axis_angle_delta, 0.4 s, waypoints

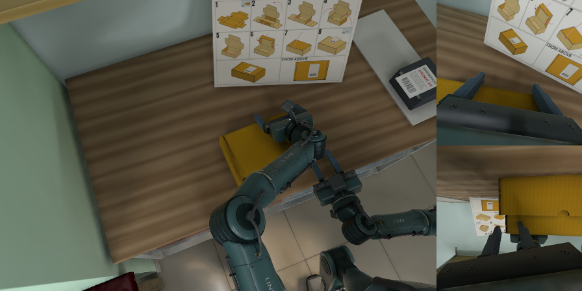R 459 -69 924, 97 -7 -25, 2 97 -22, 35. L 637 -14 904, 78 2 -63, 2 -100 -1, 100. Base. Camera 305 291 1793, 31 -12 -94, -35 -94 0

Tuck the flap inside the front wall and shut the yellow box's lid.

right position: -2.2 -1.6 0.3; rotation: 0.05 0.96 -0.29 0.2
left position: 0.0 0.0 0.1; rotation: 0.05 -1.00 0.03 9.7
base: 0.0 0.0 0.0
